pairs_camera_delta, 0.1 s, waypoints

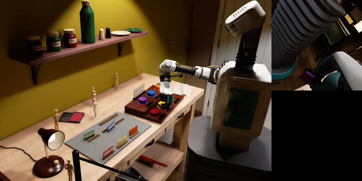R 188 87 1428, -9 94 34, 11 35 -93, 0, tips 15 40 124, 24 55 126, 7 55 125, -10 43 56, -22 42 51. Base. Camera 1684, 2 -91 -42

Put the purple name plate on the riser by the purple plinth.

position x=+0 y=+0 z=+0 rotation rx=+0.0 ry=+0.4 rz=+0.0 thumb thumb_x=+1 thumb_y=+11 thumb_z=-4 index index_x=-1 index_y=-5 index_z=-2 middle middle_x=-1 middle_y=-5 middle_z=-2 ring ring_x=+0 ring_y=+0 ring_z=+0 little little_x=+1 little_y=-1 little_z=+1 | base forward=-19 left=-35 turn_left=+3.9
